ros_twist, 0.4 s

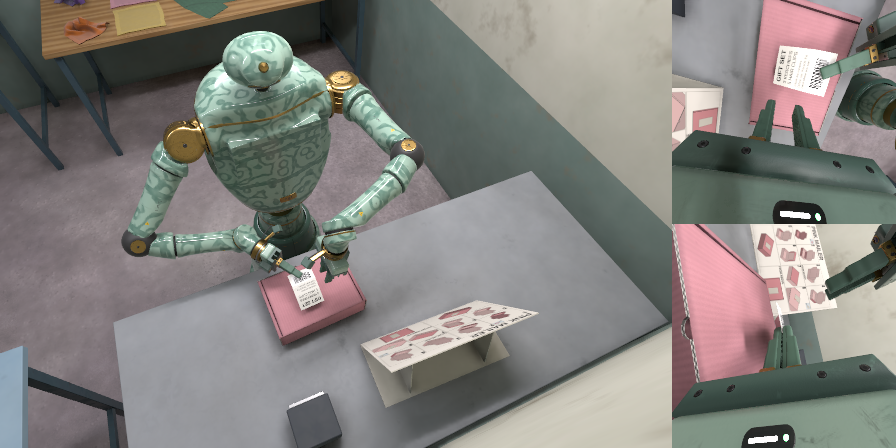R 409 -79 942, 83 54 -17, 22 -3 97, 0. L 480 -17 1022, -1 -18 -98, -100 3 0, 25. Base. Camera 935 -220 2039, -49 25 -84, 44 90 1

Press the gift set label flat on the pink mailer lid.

right_twist: {linear: {x: 0.009, y: -0.003, z: -0.016}, angular: {x: 0.00, y: 0.32, z: 0.01}}
right_gripper: {position: 0.002}
left_twist: {linear: {x: 0.001, y: -0.026, z: -0.042}, angular: {x: 0.06, y: 0.01, z: 0.00}}
left_gripper: {position: 0.023}
cmd_vel: {linear: {x: 0.000, y: 0.000}, angular: {z: 0.000}}
